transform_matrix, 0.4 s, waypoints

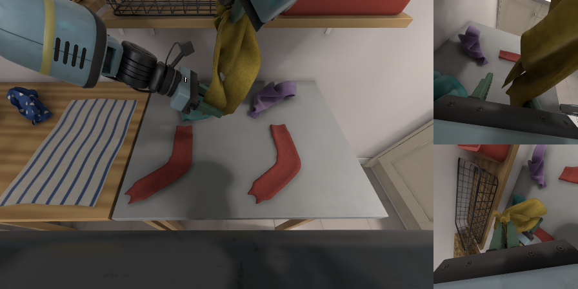R 494 -26 376, 74 10 -67, -51 -56 -65, 7. L 534 -2 150, 6 -82 -57, -100 -8 1, 55. Base. Head 0 56. Camera 189 0 467, 56 0 -83, 0 -100 0
right matrix: 0.442 -0.511 0.737 0.494 -0.821 -0.561 0.103 -0.026 0.361 -0.651 -0.668 0.376; gripper: 0.007
left matrix: 0.056 -0.997 0.058 0.534 -0.568 -0.079 -0.819 -0.002 0.821 0.013 -0.571 0.150; gripper: 0.055
base: 0.000 0.000 0.000
head: -0.002 0.975

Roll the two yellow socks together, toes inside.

right matrix: 0.443 -0.510 0.737 0.494 -0.821 -0.562 0.104 -0.026 0.361 -0.651 -0.668 0.376
left matrix: 0.056 -0.997 0.057 0.536 -0.568 -0.079 -0.819 -0.012 0.821 0.013 -0.571 0.144
head: -0.003 0.972
